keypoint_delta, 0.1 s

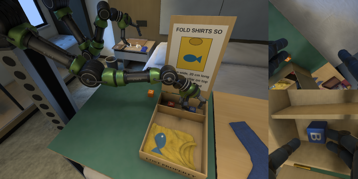R 261 543 459, 34 94 1, -88 31 37, 42, tips 0 -30 145, 12 29 146, -12 29 147. L -28 333 870, 42 91 -1, 80 -37 47, 84, tips 0 51 145, 12 -50 147, -12 -50 147. Base. Camera 607, -5 66 75, 100 7 0

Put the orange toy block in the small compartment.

R474456510505499499497502503t500500500i500500500m500500500 L500500500504498502497502498t500500500i500500500 B500500500
